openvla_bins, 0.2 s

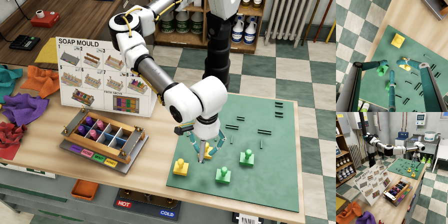R 119 141 915, 7 63 77, 26 -76 60, 31, tips 0 -22 199, 19 12 199, -19 11 199. Base. Camera 914, -6 -64 -76

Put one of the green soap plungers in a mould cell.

153 138 122 128 128 128 45 128 128 128 128 128 128 128 128 128 128 128 128
